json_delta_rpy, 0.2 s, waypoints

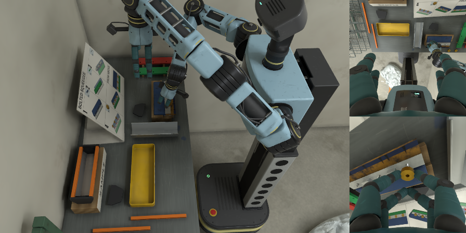R 414 -199 85, 24 -11 -96, 40 92 0, 19, tips 18 -18 131, 19 17 131, -19 6 127, -19 -6 127. L 475 17 544, 0 0 -100, 0 -100 0, 112, tips 19 66 131, 19 -66 131, -19 -66 131, -19 66 131. Base. Camera 417 683 1125, -4 -60 -80, -100 5 1

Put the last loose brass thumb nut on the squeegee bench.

{"right": {"position": {"x": -9.3, "y": -0.1, "z": 15.8}, "rotation": {"roll": 0.0, "pitch": 0.1, "yaw": -14.4}, "grip": 0.03, "thumb": {"thumb_x": 0.1, "thumb_y": 12.5, "thumb_z": -4.3}, "index": {"index_x": -3.0, "index_y": -20.0, "index_z": -9.0}, "middle": {"middle_x": 0.0, "middle_y": -7.5, "middle_z": -4.2}, "ring": {"ring_x": 0.0, "ring_y": 7.3, "ring_z": -4.1}}, "left": {"position": {"x": -0.2, "y": 0.1, "z": 0.1}}, "base": {"forward": 0.1, "left": -0.1, "turn_left": 0.0}}
